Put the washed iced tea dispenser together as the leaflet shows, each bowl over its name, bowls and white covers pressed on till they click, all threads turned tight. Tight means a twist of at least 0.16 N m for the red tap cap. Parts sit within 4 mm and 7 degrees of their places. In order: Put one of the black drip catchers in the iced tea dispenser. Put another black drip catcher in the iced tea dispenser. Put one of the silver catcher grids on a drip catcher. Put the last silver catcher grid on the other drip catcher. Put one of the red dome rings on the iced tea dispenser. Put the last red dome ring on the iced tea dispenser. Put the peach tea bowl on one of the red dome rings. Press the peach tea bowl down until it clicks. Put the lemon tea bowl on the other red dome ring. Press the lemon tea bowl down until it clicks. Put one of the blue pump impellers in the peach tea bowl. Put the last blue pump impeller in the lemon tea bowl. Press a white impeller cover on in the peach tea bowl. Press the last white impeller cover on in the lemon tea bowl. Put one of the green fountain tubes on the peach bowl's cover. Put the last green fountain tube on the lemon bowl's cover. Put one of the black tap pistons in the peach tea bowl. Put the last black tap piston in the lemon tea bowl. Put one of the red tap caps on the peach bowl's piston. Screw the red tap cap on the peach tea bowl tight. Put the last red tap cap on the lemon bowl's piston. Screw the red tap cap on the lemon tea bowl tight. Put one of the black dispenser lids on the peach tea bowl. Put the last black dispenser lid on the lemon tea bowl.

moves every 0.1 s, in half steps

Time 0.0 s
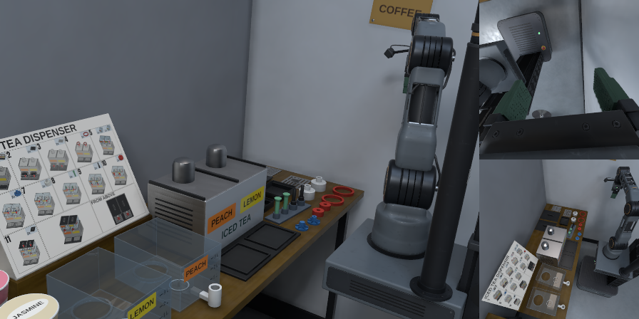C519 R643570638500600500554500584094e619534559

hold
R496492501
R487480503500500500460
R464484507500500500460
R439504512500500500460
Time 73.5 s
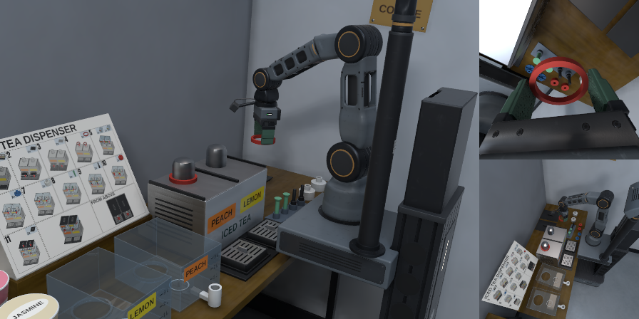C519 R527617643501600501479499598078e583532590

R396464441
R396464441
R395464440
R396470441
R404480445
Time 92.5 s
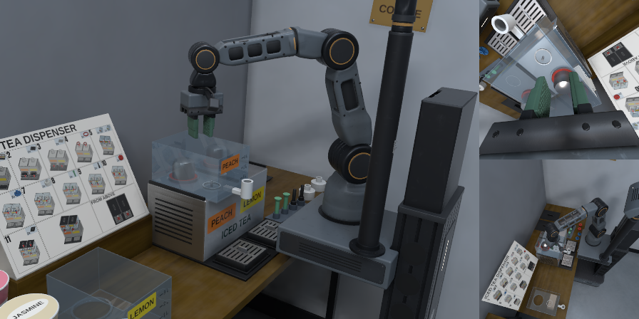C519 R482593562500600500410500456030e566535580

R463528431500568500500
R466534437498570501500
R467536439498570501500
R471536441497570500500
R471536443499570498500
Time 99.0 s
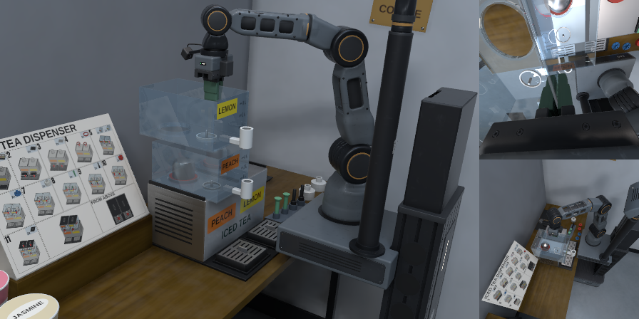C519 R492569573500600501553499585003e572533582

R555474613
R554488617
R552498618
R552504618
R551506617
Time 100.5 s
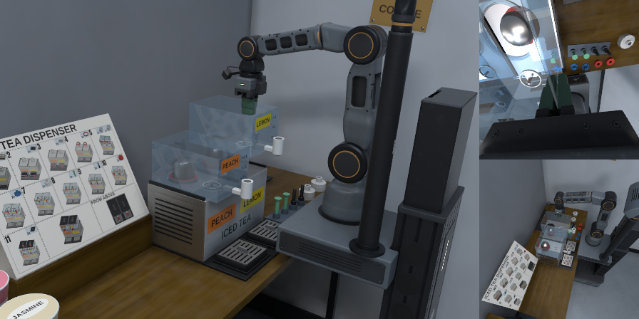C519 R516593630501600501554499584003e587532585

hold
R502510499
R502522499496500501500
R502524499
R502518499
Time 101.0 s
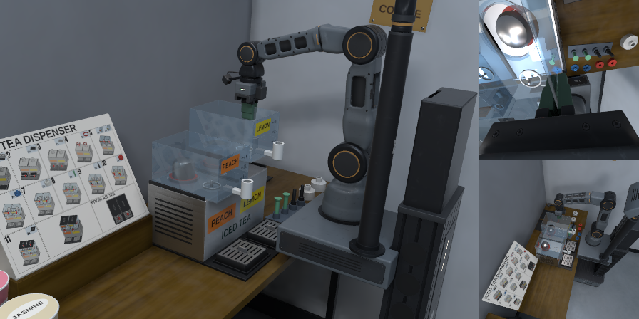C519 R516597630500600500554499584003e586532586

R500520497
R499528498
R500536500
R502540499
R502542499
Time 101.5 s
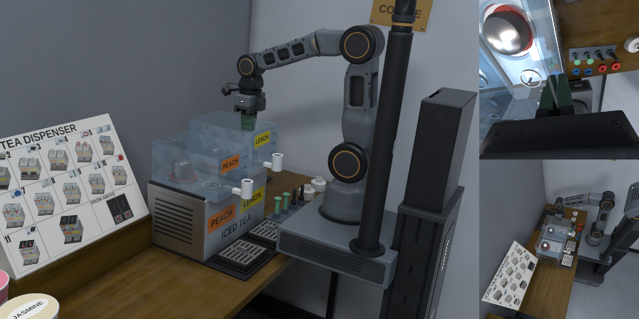C519 R516607630500600500554499584003e585532587

R500540500
R500530500
R502518499
R502508499
hold
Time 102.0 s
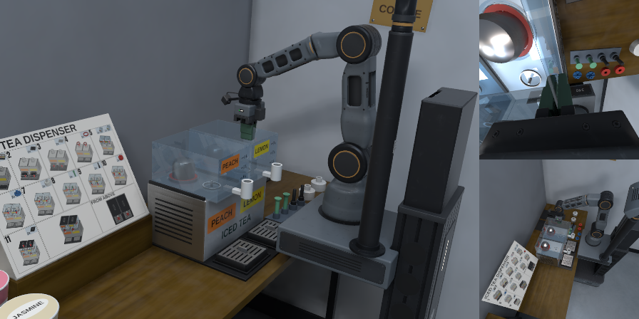C519 R516613630500600500554500584003e583532588

hold
R500504500500500500511
hold
hold
hold
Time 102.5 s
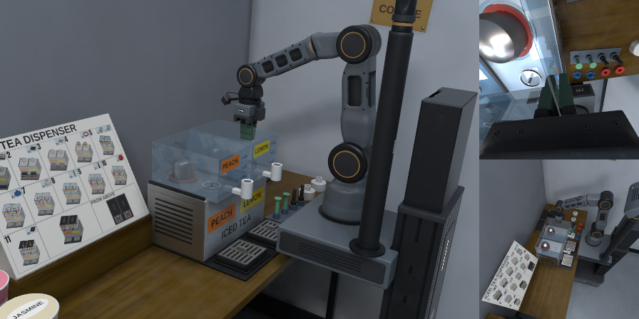C519 R516613630500600500554500584005e583532588

hold
hold
R500488500
R500470500
R500446500500492500500
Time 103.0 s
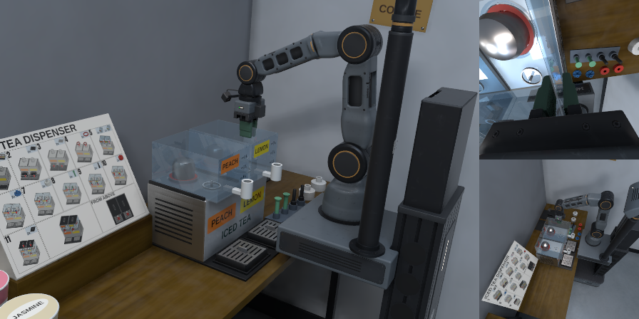C519 R516609630500600500553500585014e583532588

R499426498500478500500
R499422496500462500500
R499434493500444500500
R497452487500432500500
R494468477500428500500
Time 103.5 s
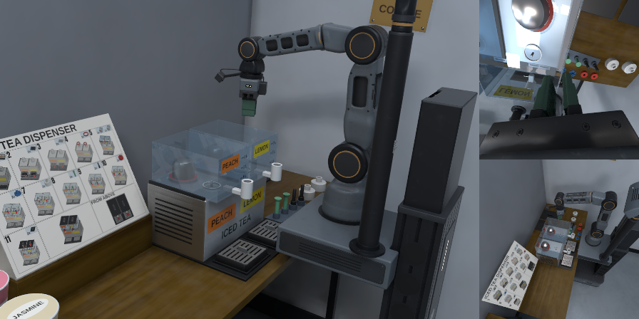C519 R516592627500600500510500599014e588532585

R493484470500428500500
R493500467500430500500
R494514468499430498500
R494522471500428500500
R494524474500428500500
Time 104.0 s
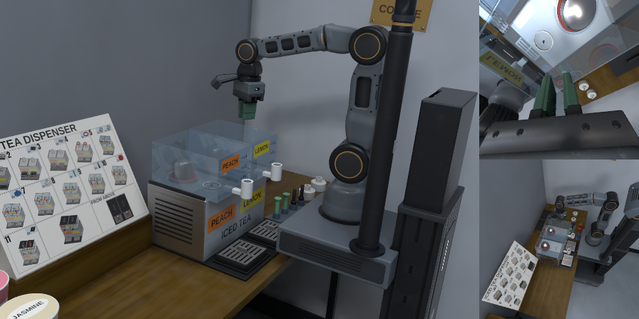C519 R514595619500600500447500585014e589532584

R495526475500430500500
R495528481500430500500
R496530483500428500500
R497530484500428500500
R498532486500428500500
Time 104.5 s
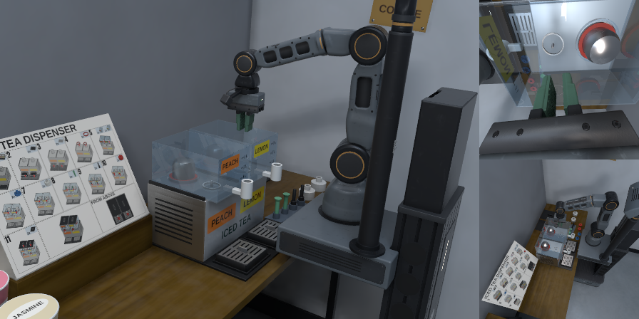C519 R513602614500600500406500535014e589532584

R498532488500430500500
R498534491498430501500
R498536491498428501500
R498538491500428500500
R499540493500430500500
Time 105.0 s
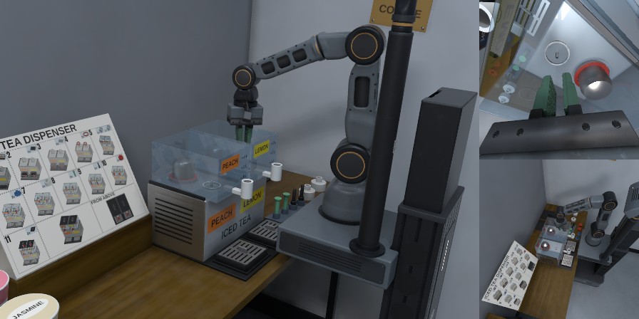C519 R512612612500600500404500471014e587532585

R498542494500430500500
R499546496500430500500
R499552496500432500500
R500554497500448500500
R500554497500472500500
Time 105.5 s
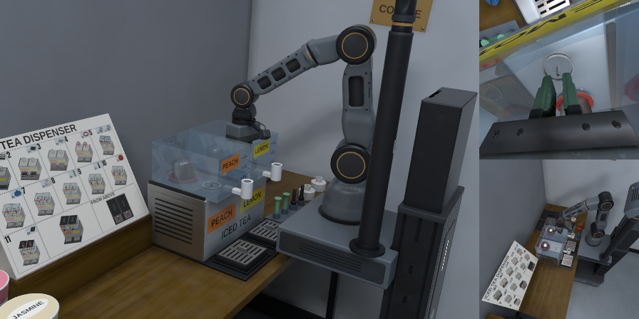C519 R512625611501600500434500425014e581532587

R502546499
R500534500
R500524500
R500522500
R500528500500500500500
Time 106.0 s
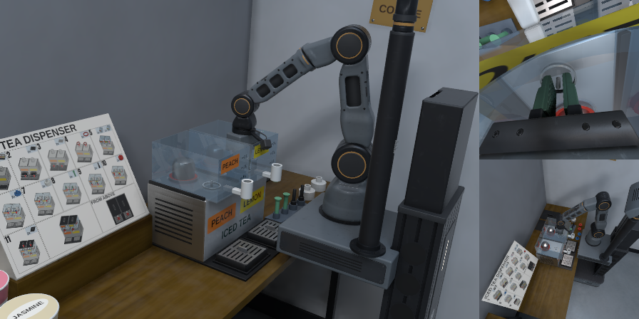C519 R512631611499600501435500424014e577532588

R500530500
R500526500
R500516500
R500508500
R500500500
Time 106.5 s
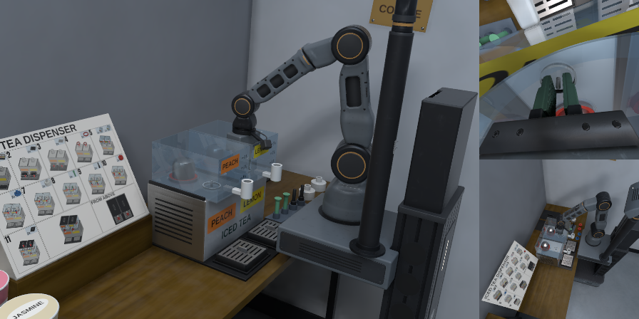C519 R512631611499600501435500424014e578533588

R500498500497500497486
hold
R500498500
hold
hold
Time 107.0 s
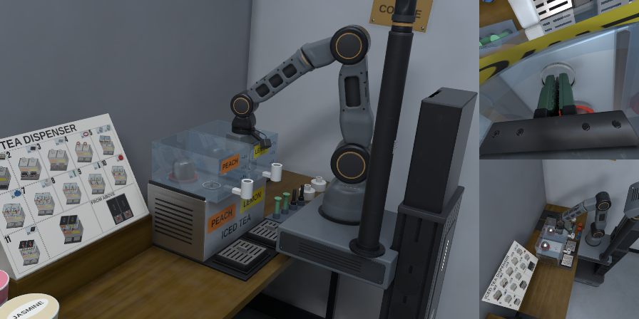C519 R512631610500600500435500424006e577533588

hold
hold
hold
R500494500
R500490500
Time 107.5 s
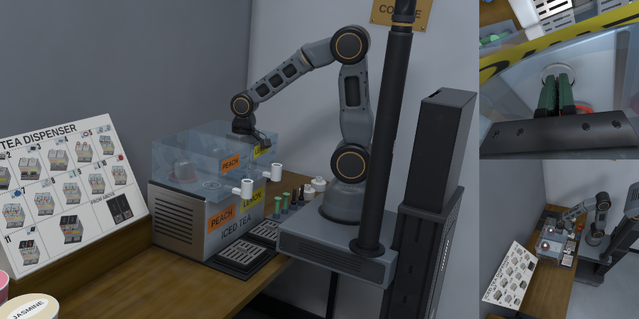C519 R512631610500600500435500424005e578533588

hold
hold
R500490500500500500510
hold
hold
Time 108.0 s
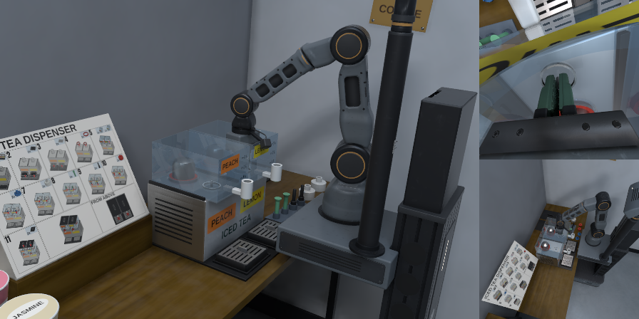C519 R512630611500600500435500424010e578533588

hold
hold
R500502500
R500498500
R500484500
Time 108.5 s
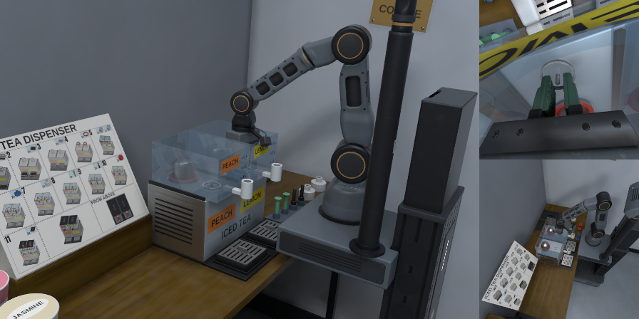C519 R512629611500600500435500424015e578532588

R501466502500500500520
R504436505500504500500
R505412509500508500500
R510398521500512500500
R516396531500514500500
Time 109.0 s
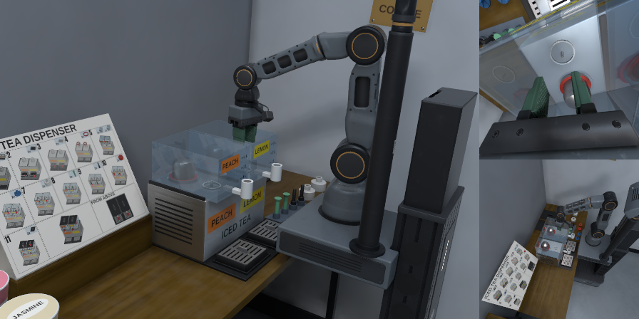C519 R514608614500600500431500428035e587532585

R518408534500512500500
R516428531499510498500
R511452525500508497500
R508470519
R505486509
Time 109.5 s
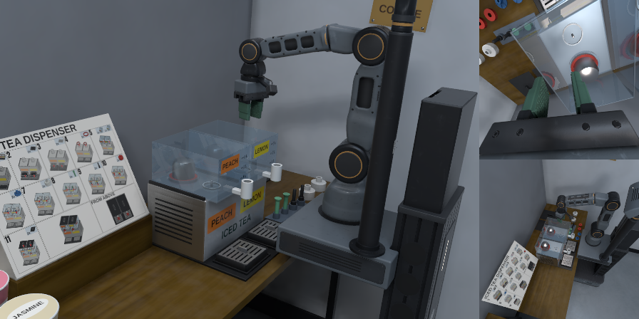C519 R517594620500600500426500433035e591532583

R503496503500500500500
hold
hold
hold
B492500500
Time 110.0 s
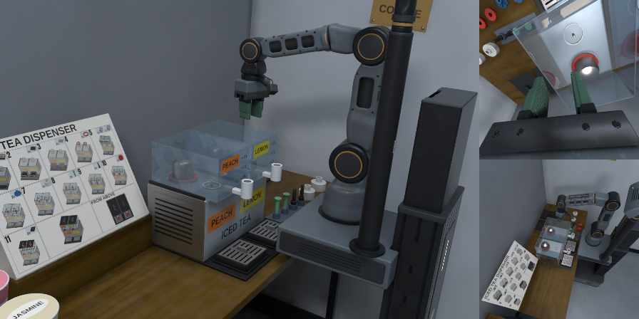C519 R517593620500600500426500433035e592532583

B478500500
B463500500
B451500500
B444500500
B441500500
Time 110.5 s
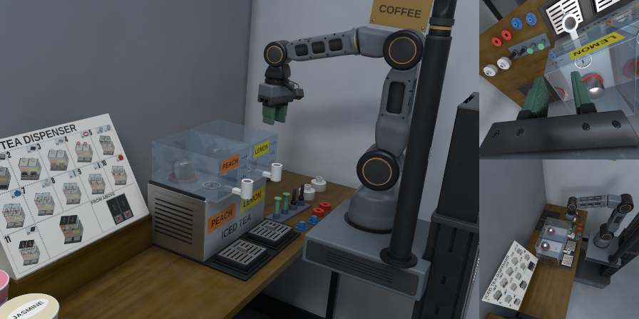C519 R534593610500600500426500433035e608532572

B442500501
B449500500
B460500500
B474500500
B488500500
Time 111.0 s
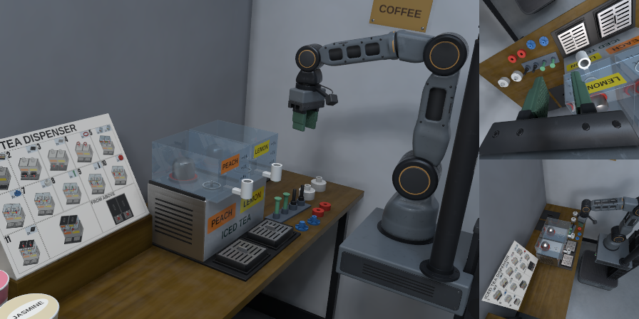C519 R554593596500600500426500433035e628532559

hold
hold
hold
hold
R502506506
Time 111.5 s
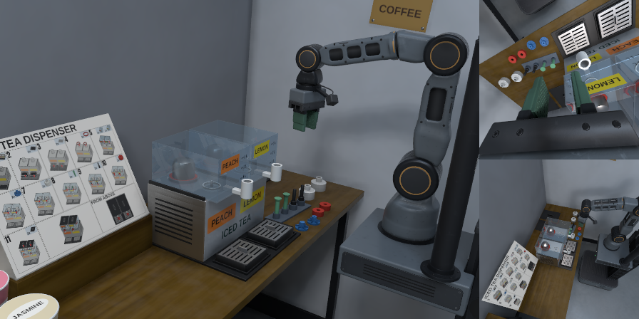C519 R555593596500600500426500433035e629532559

R507514512500502500500
R511536519500504500500
R513562525500506500500
R517590533500508500500
R521606537500510500500
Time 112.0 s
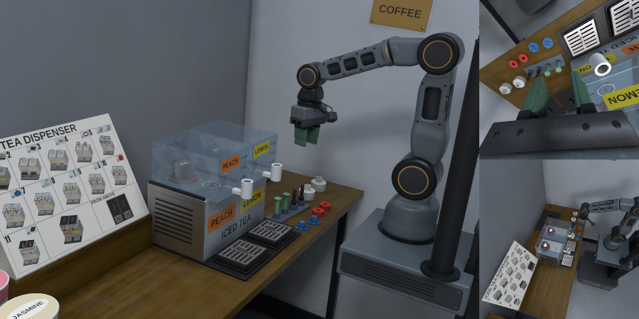C519 R558609603500600500422500437035e626532560

R521614537500512500500
R520616536501514502500
R519618531503514500500
R517620527502514499500
R514620522500514500500
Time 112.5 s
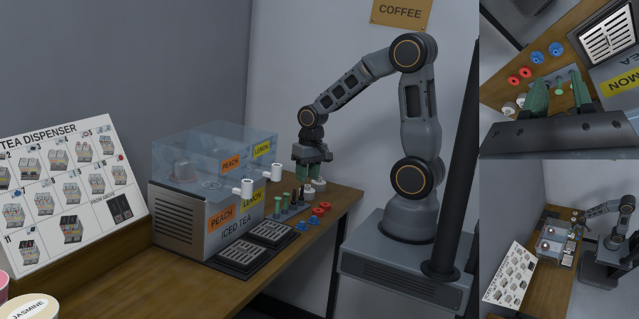C519 R563640612501600499415500447035e613533571

R510620518501512502500
R506614513501510502500
R505604509501508502500
R502578506
R501552502
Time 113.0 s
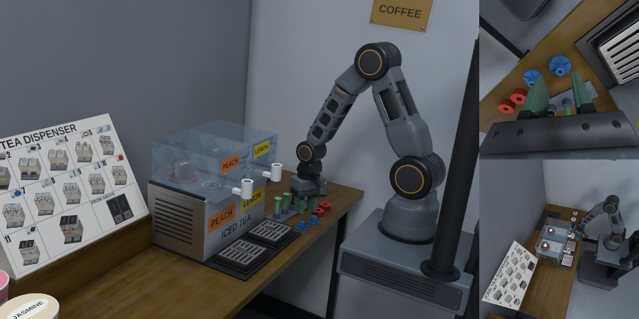C519 R564666614500600500412500453035e596542586

R500526500
hold
hold
hold
R498520501500502500500
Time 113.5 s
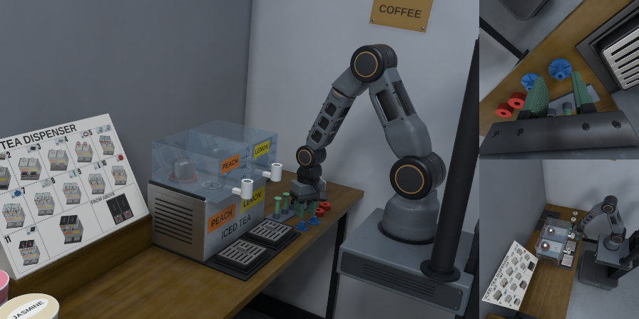C519 R564668614500600500412500453035e594544588

R497540503
R497544503
R500534500
R502518499
R500506500
